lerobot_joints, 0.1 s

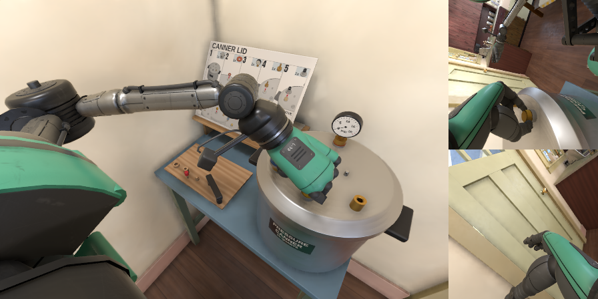R joints -35 0 42 141 31 -20 78, 365 -452 282, 96 22 -16, 23 -97 6, 96, tips 15 -12 123, 21 106 124, 4 106 125, -13 107 122, -28 104 102. L joints 78 70 -71 135 98 -51 -57, 375 78 286, 43 -16 -89, 32 95 -1, 10, tips 15 -28 124, 15 -62 126, 7 -45 62, -10 -42 56, -22 -42 51. Torso joints 248. Base. Head 38 38. Camera 120 53 605, 55 48 -68, 61 -79 -7
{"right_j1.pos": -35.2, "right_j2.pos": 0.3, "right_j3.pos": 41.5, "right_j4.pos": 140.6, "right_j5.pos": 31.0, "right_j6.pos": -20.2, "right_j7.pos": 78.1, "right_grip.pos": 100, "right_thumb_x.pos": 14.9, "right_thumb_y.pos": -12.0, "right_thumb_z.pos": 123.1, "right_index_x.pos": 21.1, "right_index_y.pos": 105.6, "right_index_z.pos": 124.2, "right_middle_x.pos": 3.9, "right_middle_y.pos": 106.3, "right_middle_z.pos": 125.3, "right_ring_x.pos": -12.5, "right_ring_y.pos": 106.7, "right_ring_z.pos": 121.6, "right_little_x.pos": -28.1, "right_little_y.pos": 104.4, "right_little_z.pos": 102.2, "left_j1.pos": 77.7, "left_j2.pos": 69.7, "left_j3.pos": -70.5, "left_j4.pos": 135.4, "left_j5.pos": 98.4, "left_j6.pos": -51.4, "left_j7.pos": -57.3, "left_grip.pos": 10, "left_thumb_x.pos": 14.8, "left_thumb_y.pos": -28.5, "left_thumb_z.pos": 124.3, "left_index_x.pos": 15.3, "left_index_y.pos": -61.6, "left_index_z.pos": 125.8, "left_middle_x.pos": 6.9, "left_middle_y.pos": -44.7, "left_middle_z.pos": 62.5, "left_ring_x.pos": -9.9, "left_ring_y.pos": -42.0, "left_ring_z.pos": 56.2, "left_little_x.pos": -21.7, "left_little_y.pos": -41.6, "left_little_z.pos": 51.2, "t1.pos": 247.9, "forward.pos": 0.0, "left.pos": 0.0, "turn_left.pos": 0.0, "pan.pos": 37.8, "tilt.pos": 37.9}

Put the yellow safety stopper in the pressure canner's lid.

{"right_j1.pos": -35.2, "right_j2.pos": 0.3, "right_j3.pos": 41.5, "right_j4.pos": 140.6, "right_j5.pos": 31.0, "right_j6.pos": -20.2, "right_j7.pos": 78.1, "right_grip.pos": 100, "right_thumb_x.pos": 14.9, "right_thumb_y.pos": -12.0, "right_thumb_z.pos": 123.1, "right_index_x.pos": 21.1, "right_index_y.pos": 105.6, "right_index_z.pos": 124.3, "right_middle_x.pos": 3.9, "right_middle_y.pos": 106.3, "right_middle_z.pos": 125.3, "right_ring_x.pos": -12.6, "right_ring_y.pos": 106.7, "right_ring_z.pos": 121.6, "right_little_x.pos": -28.1, "right_little_y.pos": 104.3, "right_little_z.pos": 102.2, "left_j1.pos": 77.6, "left_j2.pos": 69.8, "left_j3.pos": -70.7, "left_j4.pos": 135.6, "left_j5.pos": 97.7, "left_j6.pos": -51.1, "left_j7.pos": -56.6, "left_grip.pos": 0, "left_thumb_x.pos": 14.8, "left_thumb_y.pos": -32.0, "left_thumb_z.pos": 123.3, "left_index_x.pos": 15.8, "left_index_y.pos": -57.6, "left_index_z.pos": 124.8, "left_middle_x.pos": 6.9, "left_middle_y.pos": -44.1, "left_middle_z.pos": 63.1, "left_ring_x.pos": -10.4, "left_ring_y.pos": -41.5, "left_ring_z.pos": 56.6, "left_little_x.pos": -21.3, "left_little_y.pos": -41.6, "left_little_z.pos": 51.2, "t1.pos": 247.8, "forward.pos": 0.1, "left.pos": 0.0, "turn_left.pos": 0.0, "pan.pos": 37.7, "tilt.pos": 37.9}
